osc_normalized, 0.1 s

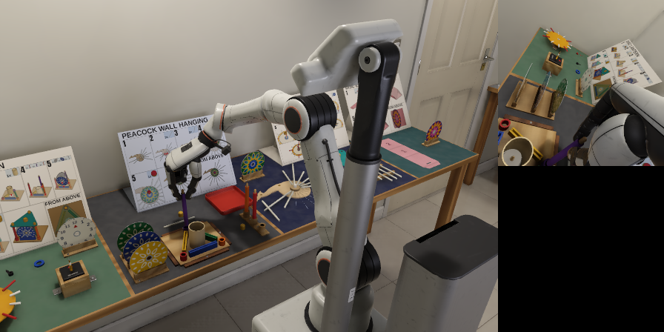R 658 141 161, 2 4 -100, 34 94 5, 0, tips 21 50 176, 23 79 178, 9 64 90, -15 60 80, -31 60 72. Base. Camera -440 625 923, 73 -49 -48, -55 -84 2

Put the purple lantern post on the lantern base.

[-0.004, -0.010, -0.016, 0.040, -0.024, 0.001, 1.00, 0.000, 0.000, 0.000, 0.000, 0.000, 0.000, 0.000, 0.000, 0.000, 0.000, 0.000, 0.000, 0.000, 0.000, 0.000, 0.000, 0.000, 0.000]
